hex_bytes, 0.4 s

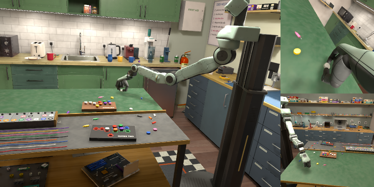R -121 598 1835, -1 100 0, -84 -1 54, 9, tips 23 36 129, 24 74 131, 8 53 80, -14 50 71. Base. Camera 630, 2 31 95, 100 -7 0

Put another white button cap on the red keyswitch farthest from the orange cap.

BE863075280780268AFFF80080080080080080080080D7E38008077EA800800800
